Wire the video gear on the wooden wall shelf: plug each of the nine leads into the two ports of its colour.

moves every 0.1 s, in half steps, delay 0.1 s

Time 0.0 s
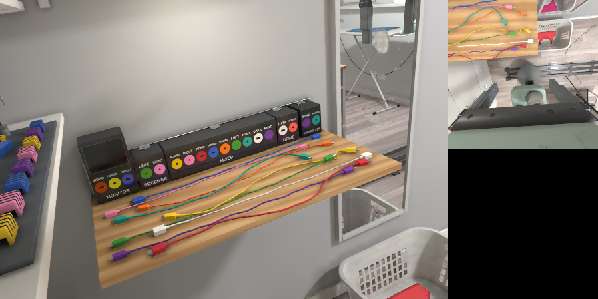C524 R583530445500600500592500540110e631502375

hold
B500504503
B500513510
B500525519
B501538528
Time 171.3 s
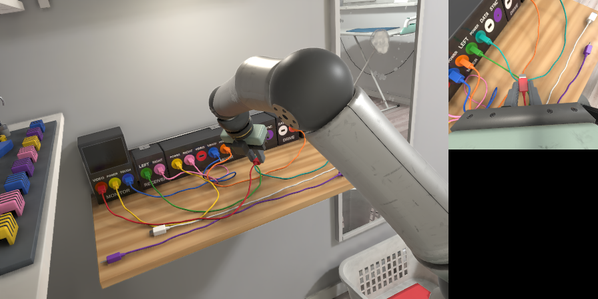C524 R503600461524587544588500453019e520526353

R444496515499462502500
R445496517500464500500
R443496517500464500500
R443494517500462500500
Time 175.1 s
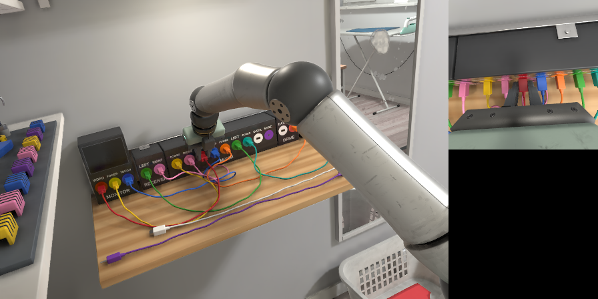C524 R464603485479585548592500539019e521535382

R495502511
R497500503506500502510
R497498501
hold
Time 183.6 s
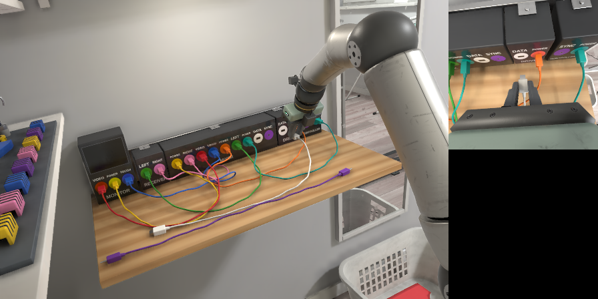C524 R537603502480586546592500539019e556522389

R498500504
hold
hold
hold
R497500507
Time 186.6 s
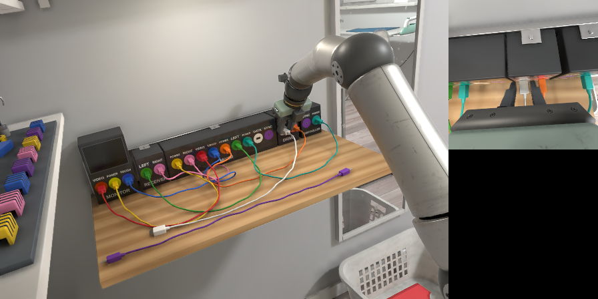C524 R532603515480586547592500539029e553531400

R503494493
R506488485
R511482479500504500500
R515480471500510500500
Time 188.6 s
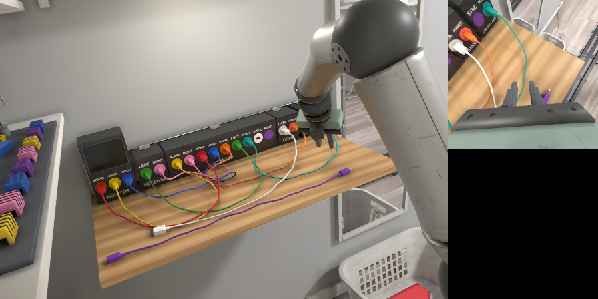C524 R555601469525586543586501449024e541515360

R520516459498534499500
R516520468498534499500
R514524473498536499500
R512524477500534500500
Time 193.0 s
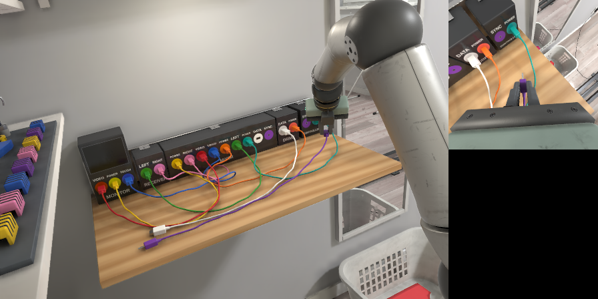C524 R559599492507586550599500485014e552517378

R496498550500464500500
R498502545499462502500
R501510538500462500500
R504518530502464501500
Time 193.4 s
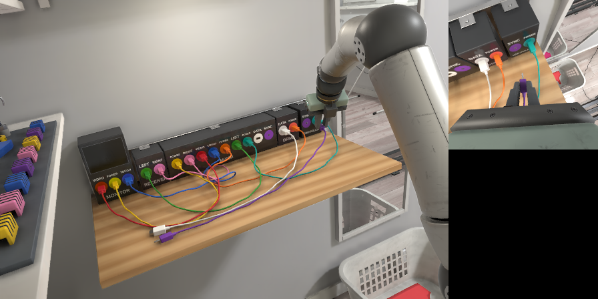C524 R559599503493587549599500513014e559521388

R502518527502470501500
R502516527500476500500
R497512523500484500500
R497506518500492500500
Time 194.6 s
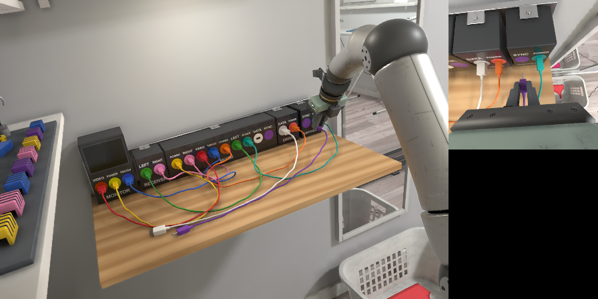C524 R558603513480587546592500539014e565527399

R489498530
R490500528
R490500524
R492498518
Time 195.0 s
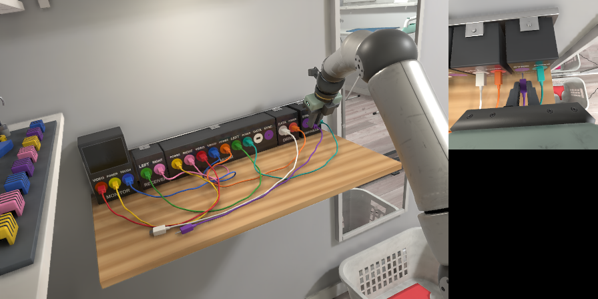C524 R556603519480587546592500539014e564531404

R493500517
R494500513
R495500511
hold
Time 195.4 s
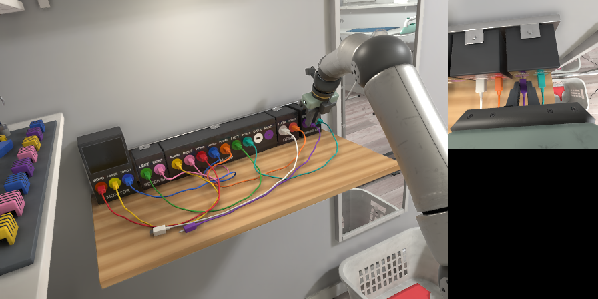C524 R555603522480587545592500539014e563534407

R498498506
hold
hold
R495500511
R493500517
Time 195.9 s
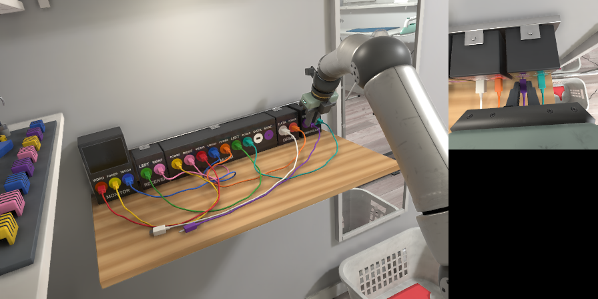C524 R555603522480587545592500539014e563534407

R491500520504500502500
R490500524
R492502518507500503500
R493504517512500503500e495498496
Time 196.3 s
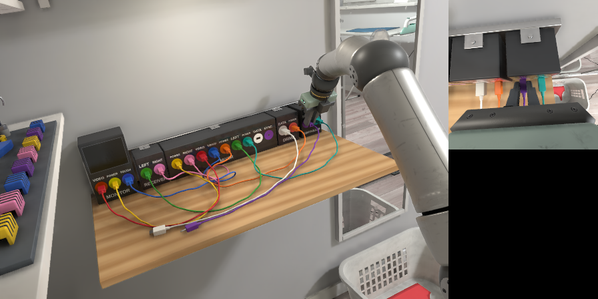C524 R554603524480587544592501539014e563536409

R493504517512500503500
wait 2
R492504518
R491504520
hold
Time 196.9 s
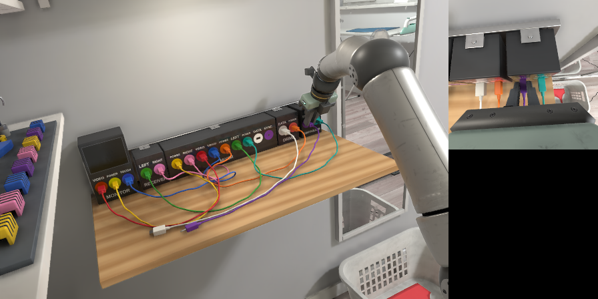C524 R554603524479586547592500540014e563535408

hold
R494502513
R496500505506500502510
R497500503
hold
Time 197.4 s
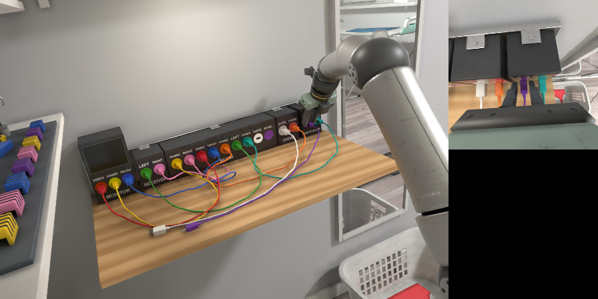C524 R553604524479585548592501540024e563535407

hold
hold
R502496494
R505490489
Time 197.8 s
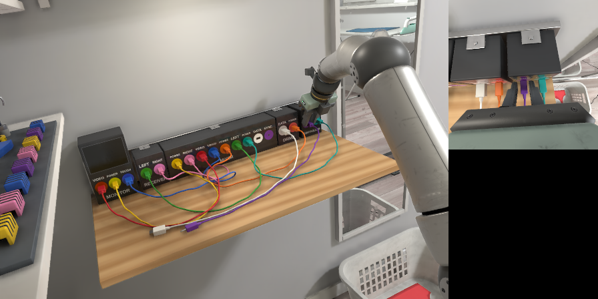C524 R554603524479585549592500540024e563534407

R506484481
R503482473500498500500
R494480454500490500500
R479482437500482500500
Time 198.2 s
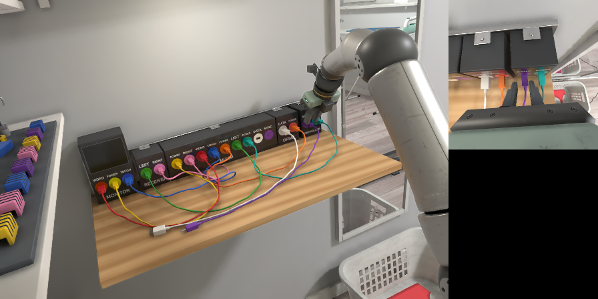C524 R554600519478585549591500541024e564531403

R460488422500476500500
R442494416498470499500
R430500415498468499500
R422504418498468499500
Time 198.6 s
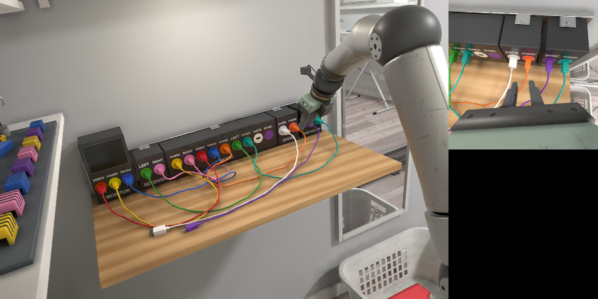C524 R544597502469585543581500558024e566522391

R417504421498470499500
R418504421498470499500
R421504420498470499500
R419506419498470499500
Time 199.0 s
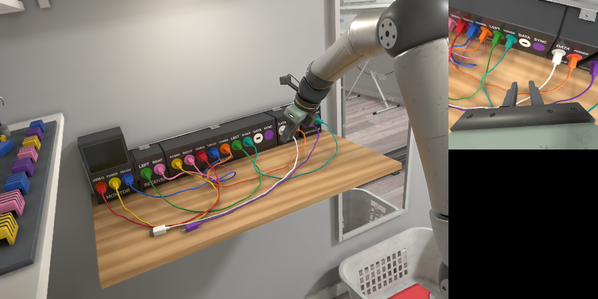C524 R526599484460585535566500575024e565516381

R418504421498470499500
R420504422500468500500
R421506420500468500500
R419504419498470499500
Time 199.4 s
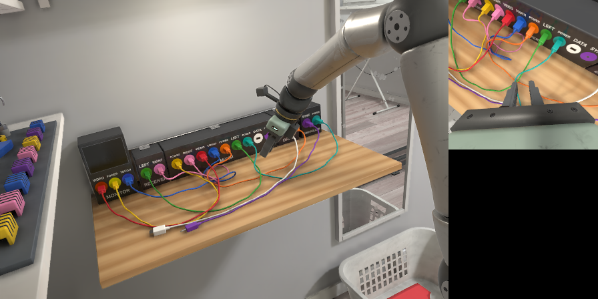C524 R509600466454585524546500589024e564514375

R418504421498470499500
R421504420500470500500
R421504420500470500500
R421504420498470499500
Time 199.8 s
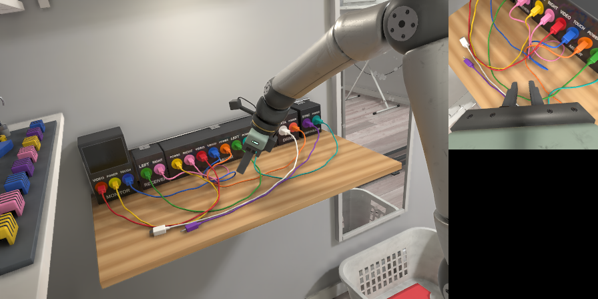C524 R491600448450586513525499597024e562512370

R420506422498468499500
R421504420500468500500
R422506423500470500500
R428510425500470500500
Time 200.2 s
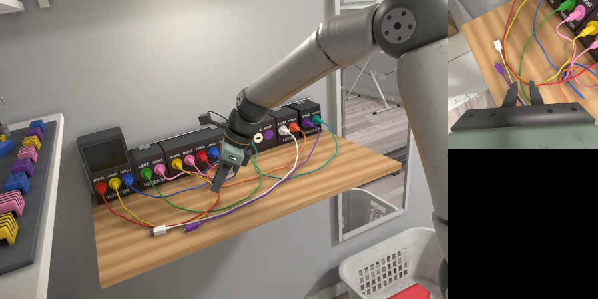C524 R473602431449586500501500600024e558513369

R438520436500470500500
R452528449500470500500
R468530464500476500500
R480526476500482500500
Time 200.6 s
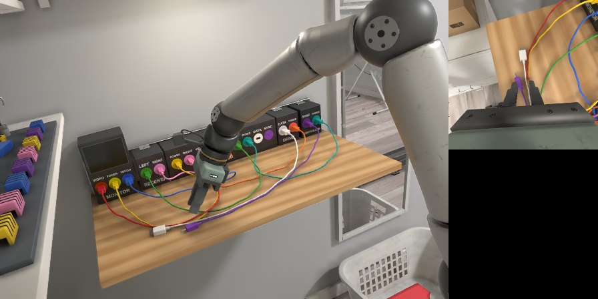C524 R461607418451586489478500598024e553515372

R491514490500490500500
R496504498
R500500500
hold
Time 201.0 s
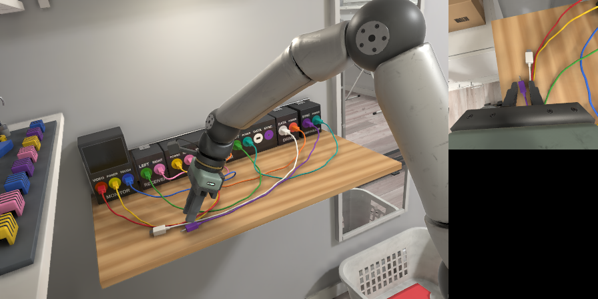C524 R459609416451586486472500596024e551516374

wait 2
R501502498500494500500
R502504496500486500500
R503508497500484500500
R503512499500484500500
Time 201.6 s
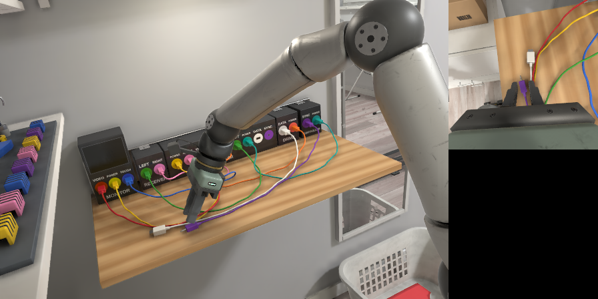C524 R459610415452586484468500595024e550517375

R503516499500488500500
R503520499500492500500
R501518498
R500514500
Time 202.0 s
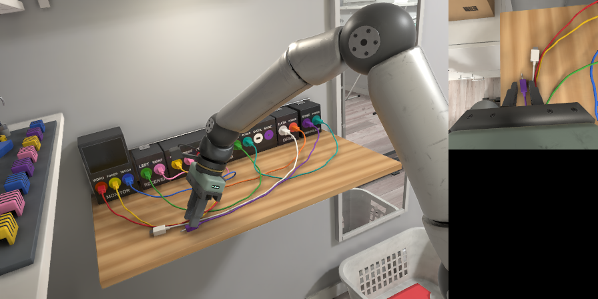C524 R460613415454586479459500591024e549518378

hold
R500502500
R500500500500500500476
hold
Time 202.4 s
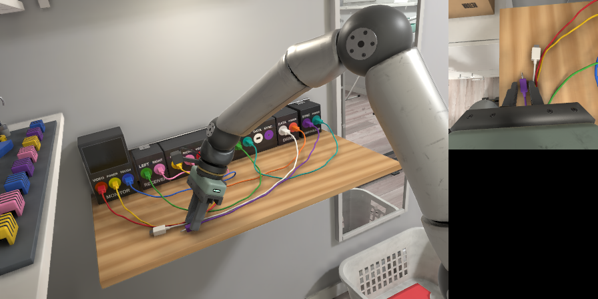C524 R460615415454586479458500591024e549519379

hold
hold
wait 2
R500488500
R503474503500502500500
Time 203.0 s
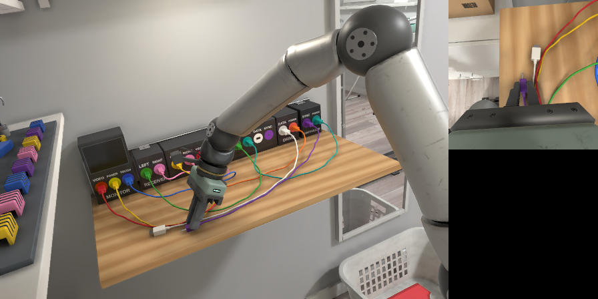C524 R460615415454586479458500591014e549519379

R510462513500510500500
R520456524500518500500
R534458538500526500500
R543464551500532500500
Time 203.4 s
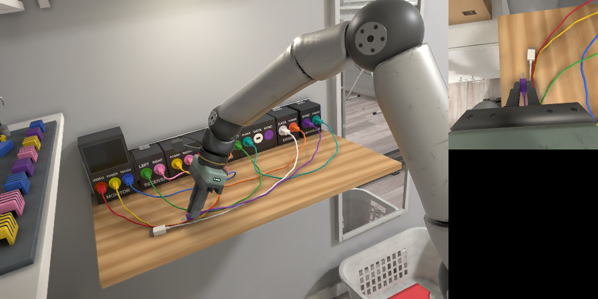C524 R462607417453586483465500594014e552516375

R548476560498534499500
R552486566500536500500
R557492570500536500500
R558494568501536498500
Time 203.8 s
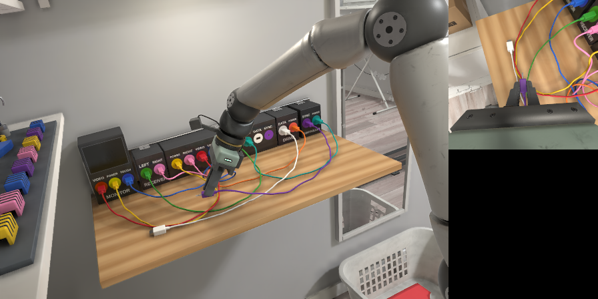C524 R472602430450586495490500600014e557514372

R558496568501538498500
R558498568500538500500
R559496569500536500500
R559496569500536500500
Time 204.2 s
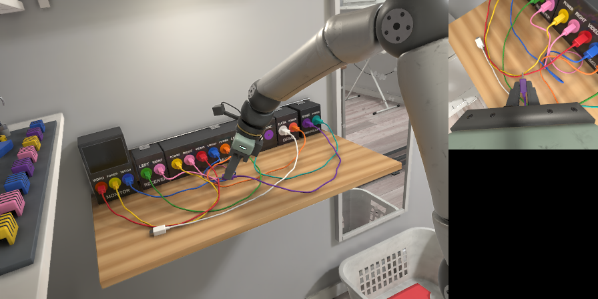C524 R485600446451586509519500598014e560513371

R558496568500536500500
R558496568500536500500
R559496569501536498500
R559496569501538498500
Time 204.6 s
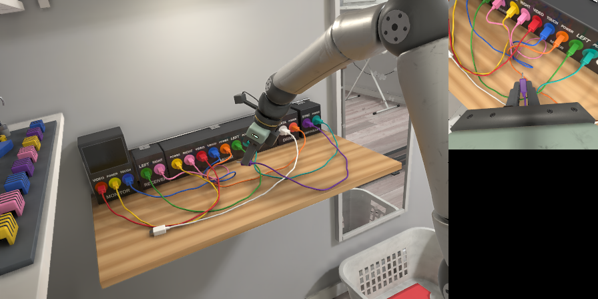C524 R498600461455586522545501589014e561513373

R558496568500538500500
R559496569502536501500e489508515
R560496567502536501500
R557498566500536500500
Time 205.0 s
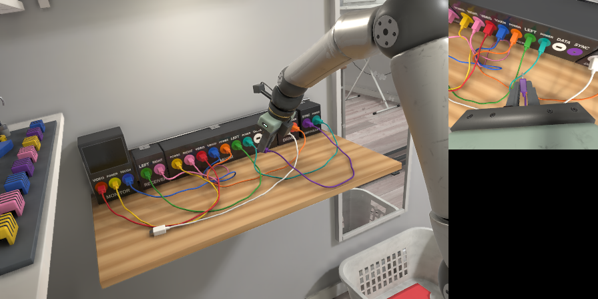C524 R512599476463586534568500573014e560515376

R552504562501536498500
R542514555501536498500
R526520546500532500500
R515522541500526500500
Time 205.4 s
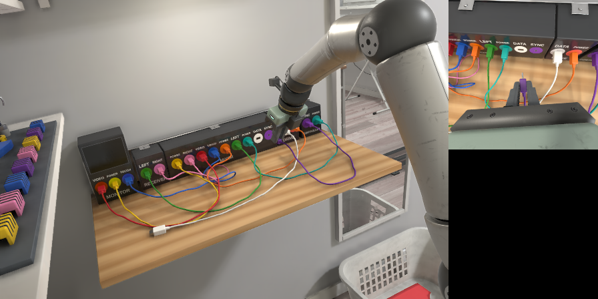C524 R523600490474587543586500551014e557518382

R504516532500516500500
R497508523
hold
R497502501
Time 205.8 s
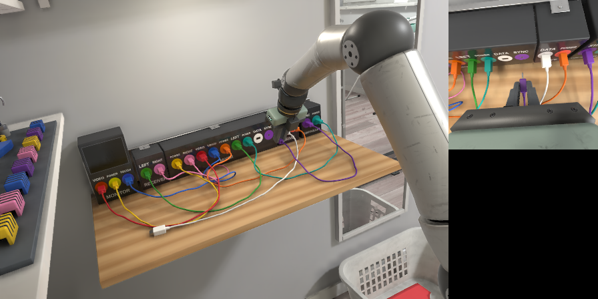C524 R524603497480587546592500540014e553522387

hold
R500500500500502500500
hold
hold
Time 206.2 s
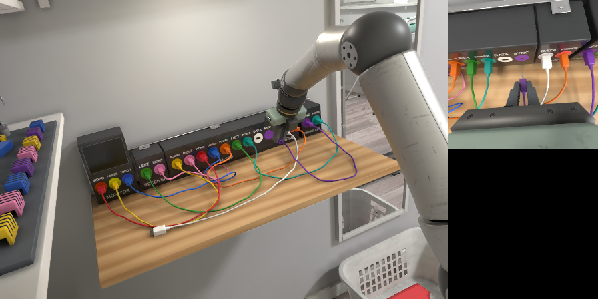C524 R524603497480587546592500539014e553522387

R497500507
R493500517
R491500527
R490500528
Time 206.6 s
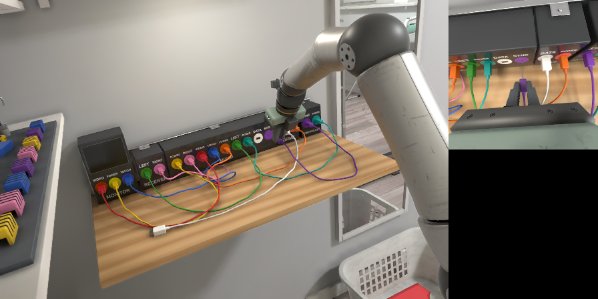C524 R524603499480587546592500539014e552523388

R490498528
R490500524
R491500520
R496500515
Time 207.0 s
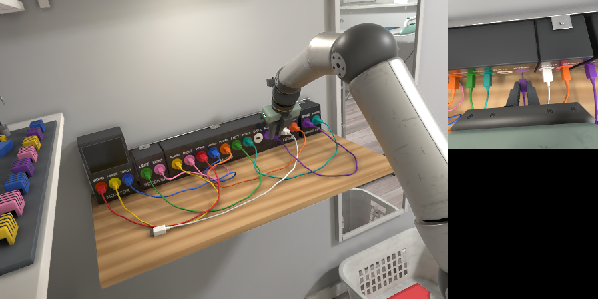C524 R521603505480587546592500539014e550526393

R497498512
R494500513
hold
hold
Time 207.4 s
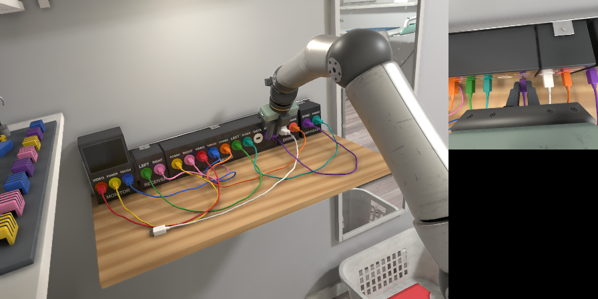C524 R520603507480587545592500539014e549528395

R497500512
R495500517
R491500522504500502500
R490500524
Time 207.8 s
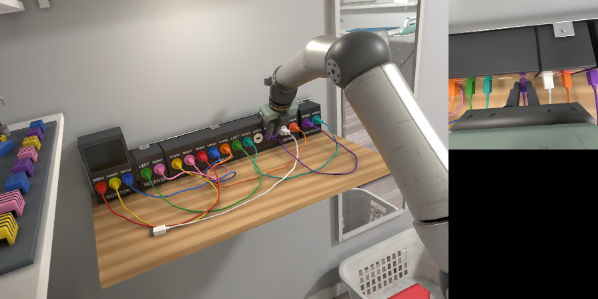C524 R520603508480587544592501539014e549529396

R492502518508500501500
R494504519514500504500
hold
hold
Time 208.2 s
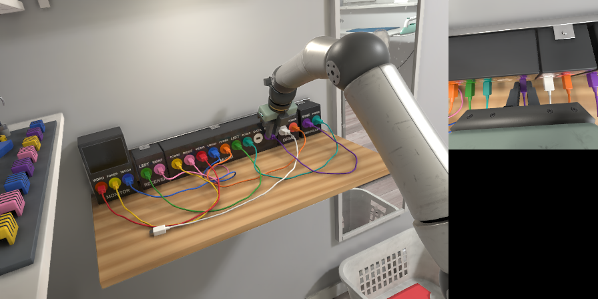C524 R520603509480586547592500539014e549529397

hold
R495502511
R496500505506500502510
R497500503
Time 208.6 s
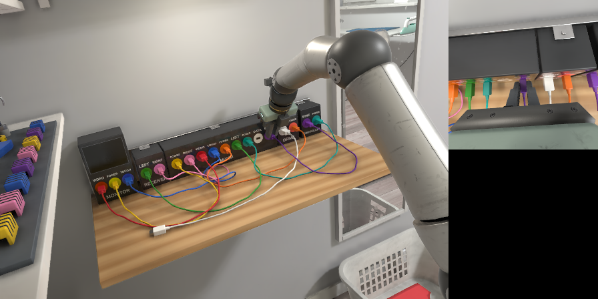C524 R520603509479586547592500539014e549529396

hold
hold
R501498498
R503494493
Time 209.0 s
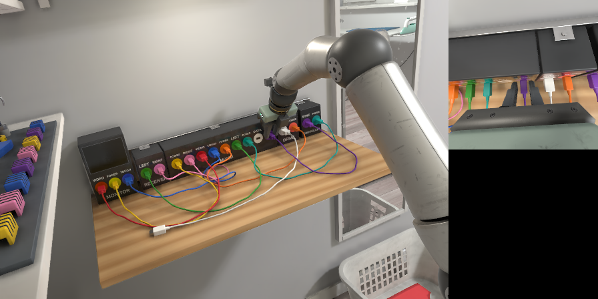C524 R519603509479585549592500539024e550528396

R504486485
R500480470500496500500
R489476456500488500500
R470480439500480500500
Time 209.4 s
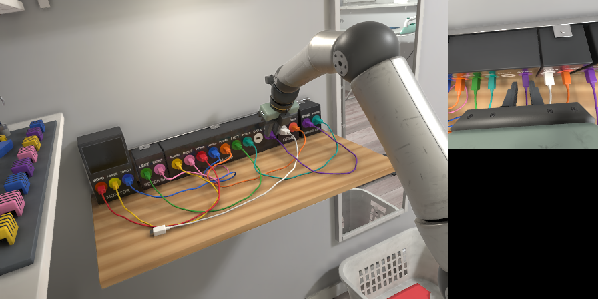C524 R519600504477585548591500542024e551525392

R451488427500474500505
R436496420498468499500
R428500419498466499500
R426504420498466499500
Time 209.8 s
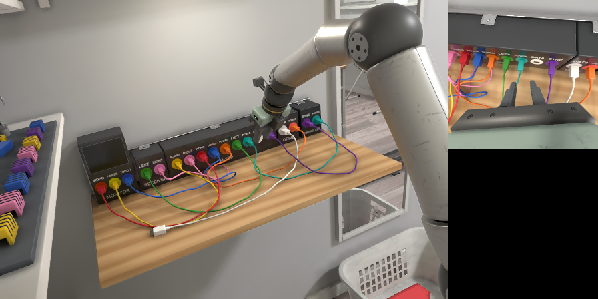C524 R508598488468585542580500560029e554519383

R424504419498466499500
R423506421498466499500
R424506419500468500500
R424506419500468500500
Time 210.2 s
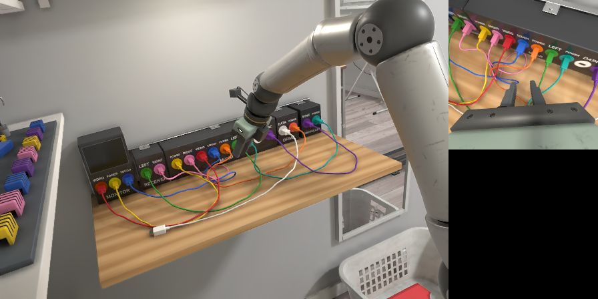C524 R491599470459585532562500578029e555516377

R424504419498466499500
R426506420498466499500
R426506420498466499500
R424504419498466499500
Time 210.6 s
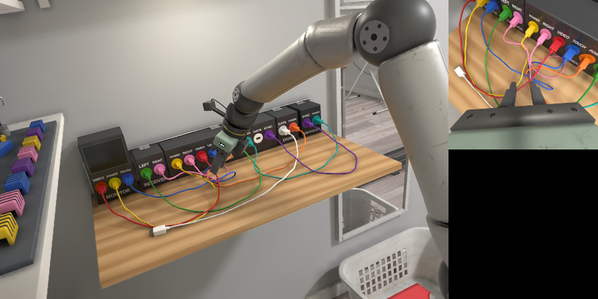C524 R474600452452585521540500592029e554515374

R424506419500468500500
R426506418500468500500
R426506418501466498500
R428508423501466498500
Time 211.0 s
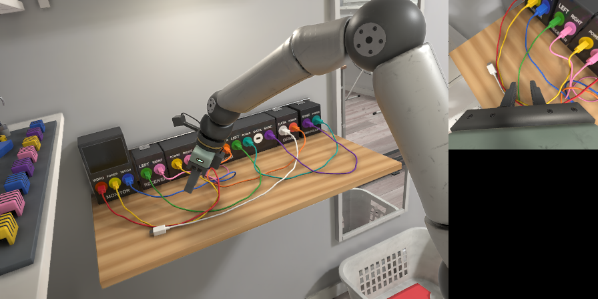C524 R457601434449586508516500599029e550516373

R431510427500466500500
R442520438498466499500e467516512
R456530451498468499500
R469532465500472500500
